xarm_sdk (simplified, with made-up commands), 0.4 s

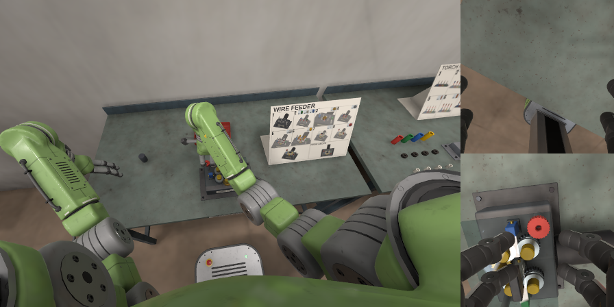R 499 25 166, -1 0 -100, 100 -10 -1, 41, tips 18 -28 146, 18 28 146, -18 28 147, -18 -28 146. L 419 423 226, 0 0 -100, 49 -87 0, 126, tips 18 74 147, 18 -74 147, -18 -74 147, -18 74 147. Base. Head -8 58. Camera 102 -8 828, 52 -8 -85, -14 -99 0
right.set_servo_cartesian([498.7, 24.6, 166.3, -179.7, 0.0, 84.5])
right.set_gripper_position(273)
right.move_thumb(18.0, -28.2, 146.2)
right.move_index(18.4, 28.3, 146.3)
right.move_middle(-18.4, 28.0, 146.8)
right.move_ring(-18.4, -27.8, 146.4)
left.set_servo_cartesian([419.2, 423.5, 226.3, -180.0, 0.0, 29.2])
left.set_gripper_position(850)
left.move_thumb(18.4, 74.0, 146.6)
left.move_index(18.4, -74.1, 146.5)
left.move_middle(-18.4, -74.1, 146.5)
left.move_ring(-18.4, 74.1, 146.5)
base.move(0.0, 0.0, 0.0)
head.move(-8.1, 58.0)

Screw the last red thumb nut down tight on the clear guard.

right.set_servo_cartesian([475.4, 51.9, 183.3, -179.6, 0.0, 96.5])
right.set_gripper_position(563)
right.move_thumb(18.0, -51.6, 146.3)
right.move_index(18.4, 51.9, 146.4)
right.move_middle(-18.4, 51.8, 146.9)
right.move_ring(-18.4, -52.1, 146.5)
left.set_servo_cartesian([418.4, 424.0, 225.5, -180.0, 0.0, 29.2])
base.move(0.1, 0.1, 0.0)
head.move(-8.2, 57.8)
